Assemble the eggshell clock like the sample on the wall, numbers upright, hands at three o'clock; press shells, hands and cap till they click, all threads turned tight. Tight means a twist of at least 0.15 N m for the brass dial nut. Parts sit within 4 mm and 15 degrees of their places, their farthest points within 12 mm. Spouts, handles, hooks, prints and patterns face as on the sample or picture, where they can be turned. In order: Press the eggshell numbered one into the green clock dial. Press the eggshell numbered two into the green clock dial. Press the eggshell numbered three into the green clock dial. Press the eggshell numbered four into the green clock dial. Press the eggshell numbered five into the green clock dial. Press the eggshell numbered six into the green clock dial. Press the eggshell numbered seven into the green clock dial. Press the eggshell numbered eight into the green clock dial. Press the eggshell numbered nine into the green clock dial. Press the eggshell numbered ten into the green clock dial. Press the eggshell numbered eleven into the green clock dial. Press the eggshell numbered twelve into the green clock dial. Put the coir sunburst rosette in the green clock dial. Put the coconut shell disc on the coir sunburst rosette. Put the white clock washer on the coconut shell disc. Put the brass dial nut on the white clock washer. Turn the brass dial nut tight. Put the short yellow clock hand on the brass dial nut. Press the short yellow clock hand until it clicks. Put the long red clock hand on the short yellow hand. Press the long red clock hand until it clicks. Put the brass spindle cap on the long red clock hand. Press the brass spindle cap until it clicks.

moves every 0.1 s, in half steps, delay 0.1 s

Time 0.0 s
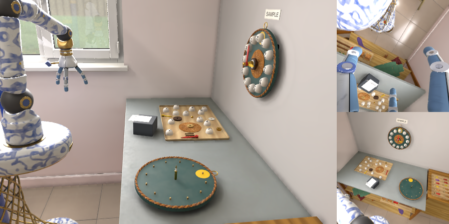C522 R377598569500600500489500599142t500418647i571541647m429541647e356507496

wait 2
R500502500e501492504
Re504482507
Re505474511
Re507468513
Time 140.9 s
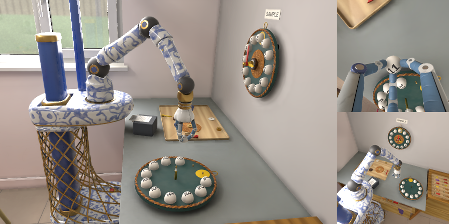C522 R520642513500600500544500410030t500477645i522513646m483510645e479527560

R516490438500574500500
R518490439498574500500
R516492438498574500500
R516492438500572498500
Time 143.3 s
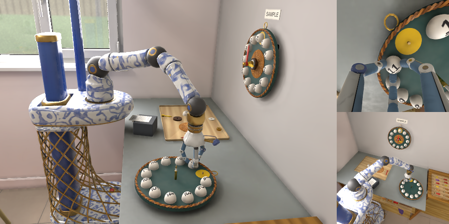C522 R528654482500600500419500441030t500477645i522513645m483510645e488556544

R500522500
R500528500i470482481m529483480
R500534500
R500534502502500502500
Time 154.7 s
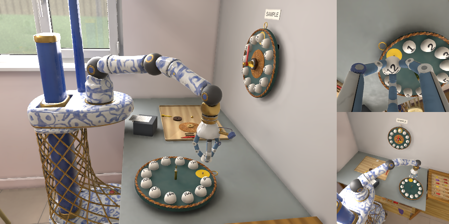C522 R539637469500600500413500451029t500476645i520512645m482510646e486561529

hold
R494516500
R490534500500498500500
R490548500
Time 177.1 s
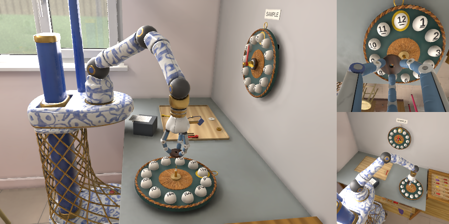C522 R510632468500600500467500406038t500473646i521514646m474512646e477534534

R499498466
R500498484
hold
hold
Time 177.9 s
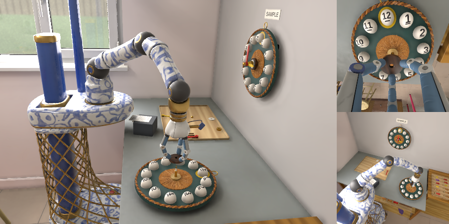C522 R509633459500600500467500406038t500473646i521514646m474512646e476540528

R502526496
R500520498
R498520500
R500524500
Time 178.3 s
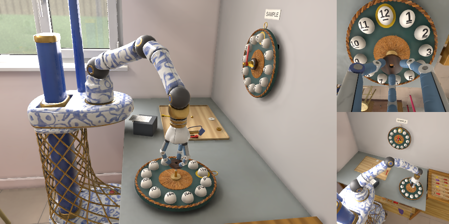C522 R510637459500600500467500406038t500473646i521514646m474512646e477542526

R500524500
R500522500
R500520500
R500518500
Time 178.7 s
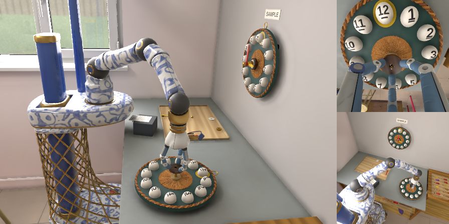C522 R510643459500600500467500406038t500473646i521514646m474512646e478545526

R500524500
R500530500
R500526500
R500516502
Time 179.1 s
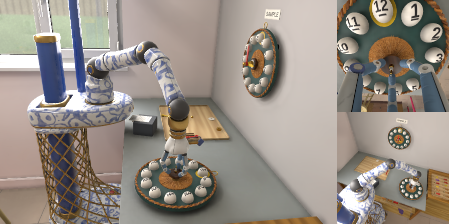C522 R510648459500600500467500406038t500473646i521514646m474512646e478548524

R500508502
R500502500
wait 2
Rt500521491i476484485m527487485
Rt500510496i488491493m515493493
Rt500497500i503500499m501502499
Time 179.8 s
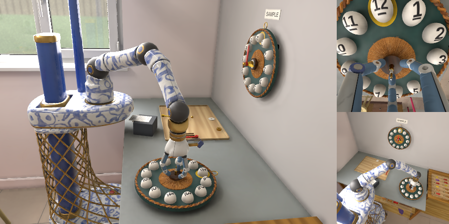C522 R510650459500600500467500406038t500473646i521514646m475513646e479549524

Rt500493500i509503500m495505500
Rt500492501i510504501m494506501
Ri507504501
Rt500498500m498501500
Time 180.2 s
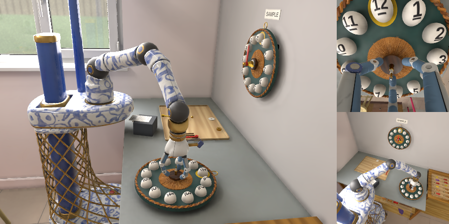C522 R510650459500600500467500406052t500466647i529517646m471517647e479549524

hold
R500486500i499500500
R500464500
R502440508i500499500
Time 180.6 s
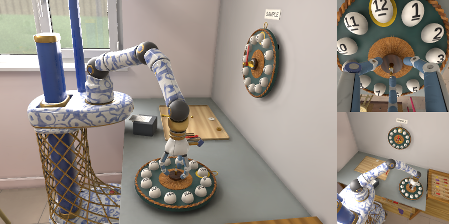C522 R510648459500600500467500406054t500465646i530518646m470517646e479548524

R509422524
R519434548500502500500
R532466575e514462560
R540492591502502500500e520474565
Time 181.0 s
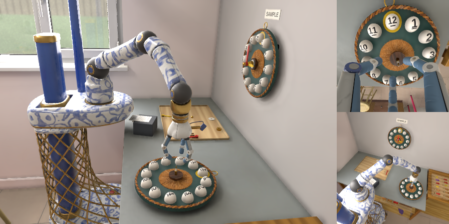C522 R514634469501600499466500406054t500465646i530517646m470517646e479536535

R543506595
R543512595
R541514597
R541514597500502500500
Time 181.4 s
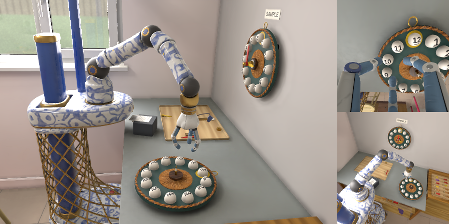C522 R522636487501600500466500406054t500465646i530517646m470517646e482533545

R543514597
R543514595
R541514597
R541514597502502498500
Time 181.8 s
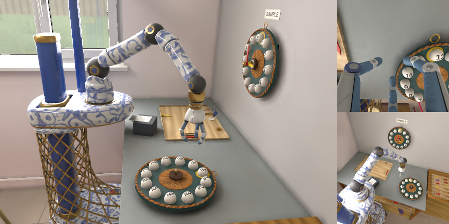C522 R532639509501600499465500406054t500465646i530517646m470517646e484532558

R541514595
R541514595
R541514595
R541514595
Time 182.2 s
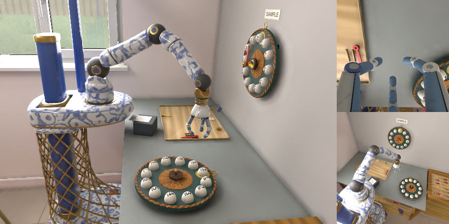C522 R542642533502600500464500407054t500465646i530517646m470517646e486534573

R541514597502502500500
R541514597
R541514595500502498500
R543514595
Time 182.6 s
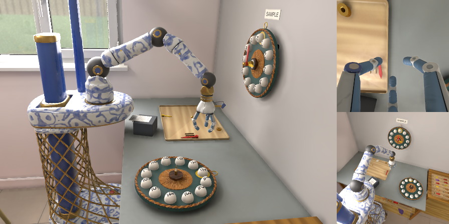C522 R550645551502600500463501407054t500465646i530517646m470517646e488538581

R543514597e505536548
R541514595e505540546
R541514595
R541512595502502498500
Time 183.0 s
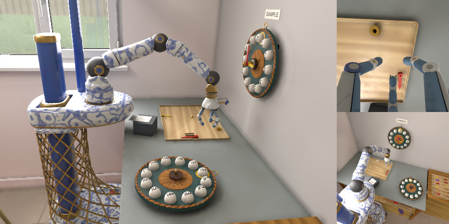C522 R561649575502600500462500407054t500465646i530517646m470517646e490548594

R541514595
R538514589
R536512579
R528508559502502498500
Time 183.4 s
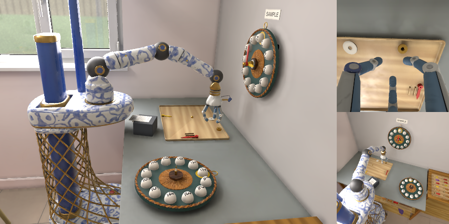C522 R569651593502600500462501408054t500465646i530517646m470517646e491558598

R517506540
R509502524
R504500510
hold
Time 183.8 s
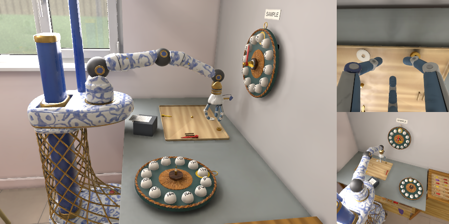C522 R572653601503600500461502408054t500465646i530517646m470517646e492566598

hold
B500501500
B500507500
B501519500
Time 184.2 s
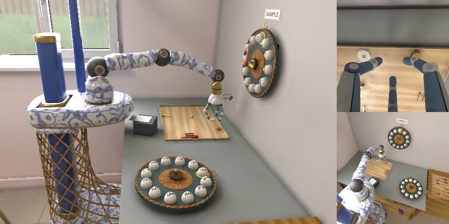C522 R572653602503600501461502408054t500465646i530517646m470517646e492566599

B501531500
B502538500
B502538499
B501533499
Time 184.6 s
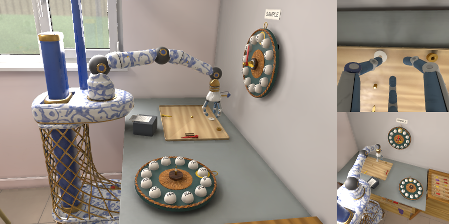C522 R571653616503600501461502408054t500465646i530517646m470517646e491566610

B501523500
B500511500
hold
hold
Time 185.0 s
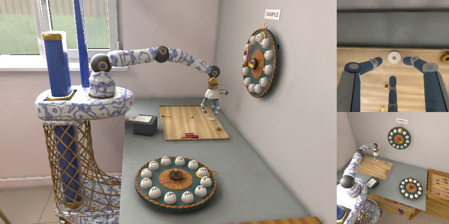C522 R571653624503600501461502408054t500465646i530517646m470517646e491566621

hold
hold
hold
hold
R500514498
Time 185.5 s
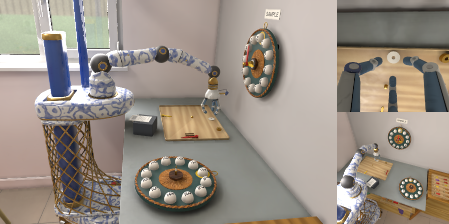C522 R571653624503600501461502408054t500465646i530517646m470517646e491566621

R500528498
R500536498
R500538498
R500530500
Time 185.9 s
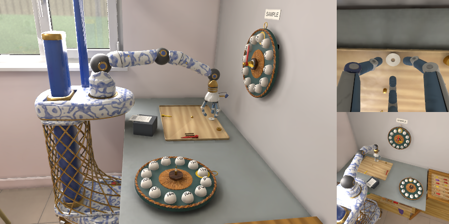C522 R571659623503600501461502408054t500465646i530517646m470517646e491571620

R500520500
R500510500
hold
hold
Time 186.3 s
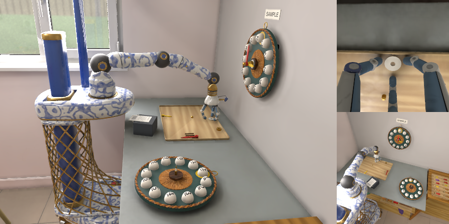C522 R570662623503600501461502408054t500465646i530517646m470517646e492573619

R502504500m500500501
R502506498
hold
hold
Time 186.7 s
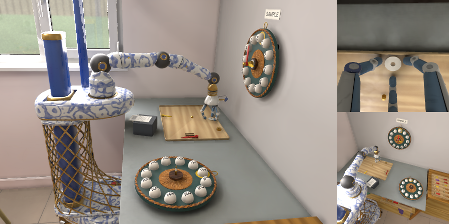C522 R571662623503600501461502408054t500465646i530517646m470517646e492573619

Rt500502500i498499500m501500501
Rt500504500i496498500m503499501
Rt500504500i496498500
R502506500t500504500i496498500m503499501
Rt500504500i496498500m504498500
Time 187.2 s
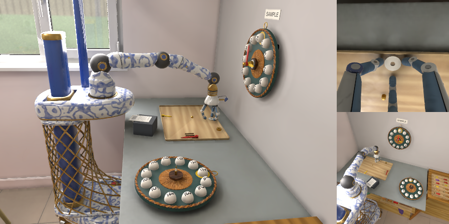C522 R570662623503600501461502408048t500469646i527515646m470517646e492573619

Rt500504500i496498500
Rt500504500i496498500
Rt500504500i496498500
R502506500t500504500i496498500m503499501
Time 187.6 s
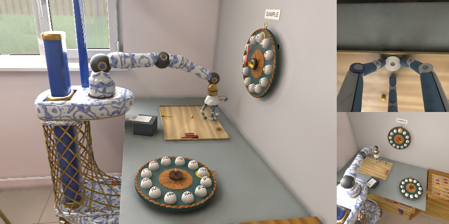C522 R570662623503600501461502408040t500474646i523513646m472516646e492574619

Rt500504500i496498500m503499501
Rt500504500i501500500m503499501
Rt500504500i501500500m503498501
Rt500504500m503498501
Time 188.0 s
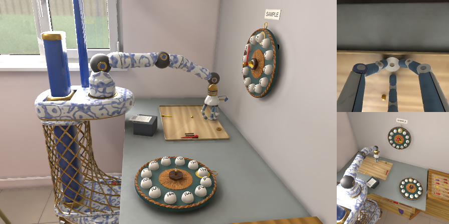C522 R571662623503600501461502408034t500478646i520512647m475515646e492573619

Rt500504500
Rt500499500m504497500
hold
Rm504497500
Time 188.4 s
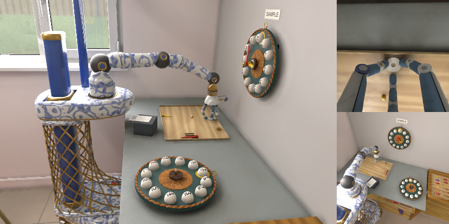C522 R570662623503600501461502408031t500481646i521512647m476514646e492573619

Rm504498500
hold
Rm503498500
Rm503498500
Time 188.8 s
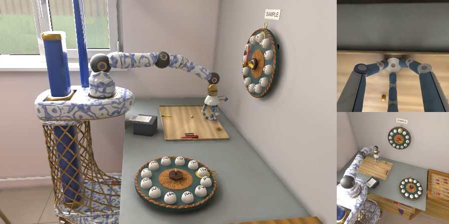C522 R571662623503600501461502408029t500480646i521512646m480512646e492573619

Rm503498501
Rm503498501
Rm503498501
Ri499499500m501500500
Rt500503499i495497498m504497498
R502504498t500505498i493496497m506496497
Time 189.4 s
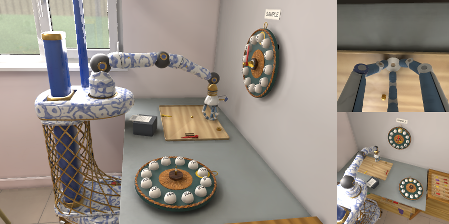C522 R571662623503600501461502408027t500479646i521512646m483510646e492573619

R498484494t500505498i493496497
R493464482t500506498i492496497m507497497
R483458452i491495497m508496497
R470466423t500507497i490495496m509495496
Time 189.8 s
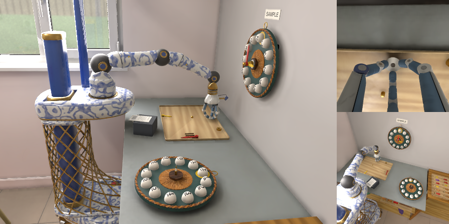C522 R570658620504600501461502408025t500480646i520511646m484509646e491564620

R465476407
R463482403
R463484403
R463484403
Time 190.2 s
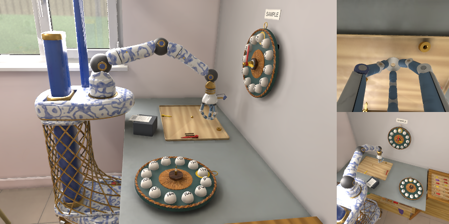C522 R562653600504600501461503408025t500481646i520511646m484509646e489550614

R463486403
R463486403
R463486401e495474462
R465486401498500500500
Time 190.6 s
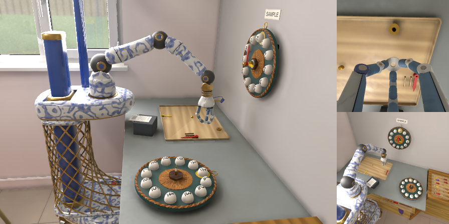C522 R554650581504600501461503408025t500481646i520511646m484509646e488544606

R465486403
R463486405
R463484403
R463484403
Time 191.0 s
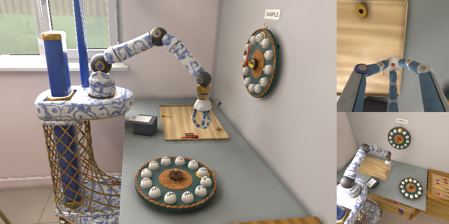C522 R545646556504600501461502408025t500481646i520511646m484509646e487538593

R463486401
R463486403
R463486403
R465486403
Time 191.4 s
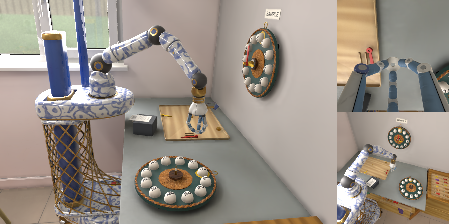C522 R537643535504600501461502408025t500481646i520511646m484509646e485536580

R465486401
R463486403
R463484403
R463484403
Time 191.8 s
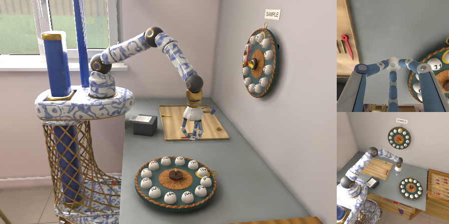C522 R530640516503600501461502408025t500481646i520511646m484509646e483537570

R463486403
R463486403
R465486403
R463486401
